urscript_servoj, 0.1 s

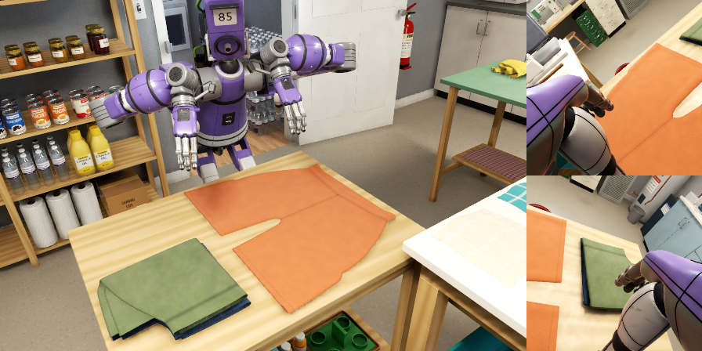R joints 129 61 -69 117 68 -101 68, 519 -262 1032, 0 0 -100, 94 -34 0, 96, tips 15 -12 123, 21 106 124, 4 106 125, -13 107 122. L joints 142 32 -79 113 76 -97 79, 500 40 1057, 0 0 -100, -100 0 0, 96, tips 15 12 123, 21 -106 124, 4 -106 125, -13 -107 122. Torso joints 319. Base. Camera 1577 -476 1590, -80 32 -51, 40 92 -5
servoj([2.2560, 1.0685, -1.1985, 2.0414, 1.1914, -1.7661, 1.1913]) # right
rq_move(0) # right
set_thumb([0.015, -0.012, 0.123]) # right
set_index([0.021, 0.106, 0.124]) # right
set_middle([0.004, 0.106, 0.125]) # right
set_ring([-0.013, 0.107, 0.122]) # right
servoj([2.4811, 0.5528, -1.3750, 1.9788, 1.3299, -1.6976, 1.3853]) # left
rq_move(0) # left
set_thumb([0.015, 0.012, 0.123]) # left
set_index([0.021, -0.106, 0.124]) # left
set_middle([0.004, -0.106, 0.125]) # left
set_ring([-0.013, -0.107, 0.122]) # left
set_torso([0.319])
set_base([0.000, 0.000, 0.0000])

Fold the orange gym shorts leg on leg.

servoj([2.2567, 1.0680, -1.1982, 2.0434, 1.1917, -1.7671, 1.1933]) # right
servoj([2.4814, 0.5545, -1.3745, 1.9804, 1.3308, -1.6982, 1.3851]) # left
set_base([0.010, -0.030, 0.0446])
